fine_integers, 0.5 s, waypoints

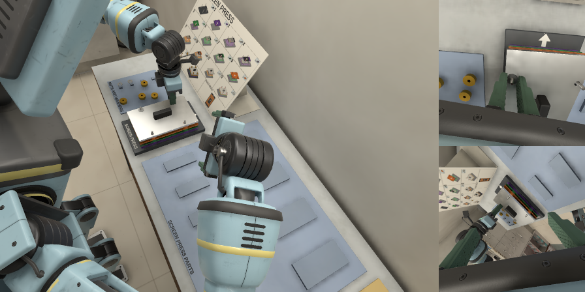R 458 -225 1100, 19 66 -73, -61 -51 -62, 110. L 526 81 916, 1 0 -100, -28 -96 0, 16. Base. Camera 219 -501 1631, 39 39 -83, 81 -58 10
45818,-22524,110037,-22284,8642,773,10965,52609,8050,91586,31093,-4406,110,1621,0,0,0

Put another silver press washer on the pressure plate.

45829,-22520,110092,-22286,8638,772,10965,52627,8080,91584,31123,-4482,154,2821,-22,5,-2
